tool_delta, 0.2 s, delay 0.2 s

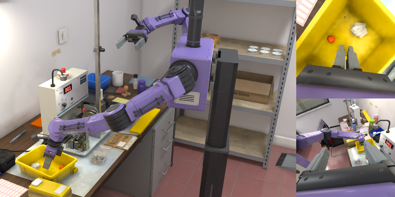R -80 479 1656, -44 30 -85, -87 10 49, 94. L -426 967 1356, -33 94 1, 3 0 100, 11. Base. Camera 1007, 2 41 91, 100 -4 0

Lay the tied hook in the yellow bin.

R500500500 L495500516500501500498 B500500500
